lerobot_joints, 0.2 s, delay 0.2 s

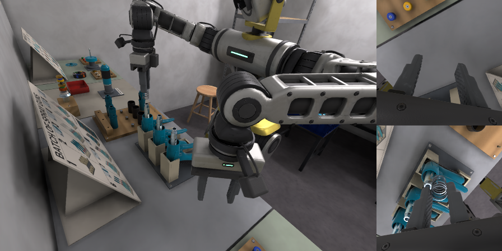R joints 113 39 -101 108 -72 89 -69, 406 -139 235, -1 -1 -100, -70 -71 1, 22. L joints 111 54 -112 95 -78 84 -92, 469 290 184, 0 0 -100, 76 -65 0, 48. Torso joints 417. Base. Camera 672 426 497, -54 -63 -56, -80 60 8
{"right_j1.pos": 112.8, "right_j2.pos": 39.2, "right_j3.pos": -101.1, "right_j4.pos": 107.9, "right_j5.pos": -72.0, "right_j6.pos": 88.7, "right_j7.pos": -68.6, "right_grip.pos": 20, "left_j1.pos": 110.9, "left_j2.pos": 53.8, "left_j3.pos": -112.1, "left_j4.pos": 94.8, "left_j5.pos": -78.1, "left_j6.pos": 84.2, "left_j7.pos": -92.3, "left_grip.pos": 43, "t1.pos": 416.9, "forward.pos": 0.0, "left.pos": 0.0, "turn_left.pos": 0.0}

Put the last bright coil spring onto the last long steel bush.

{"right_j1.pos": 112.8, "right_j2.pos": 38.1, "right_j3.pos": -100.7, "right_j4.pos": 106.7, "right_j5.pos": -71.9, "right_j6.pos": 88.6, "right_j7.pos": -68.1, "right_grip.pos": 11, "left_j1.pos": 110.9, "left_j2.pos": 53.8, "left_j3.pos": -112.1, "left_j4.pos": 94.8, "left_j5.pos": -78.1, "left_j6.pos": 84.2, "left_j7.pos": -92.4, "left_grip.pos": 43, "t1.pos": 416.8, "forward.pos": -0.2, "left.pos": 0.0, "turn_left.pos": 0.0}
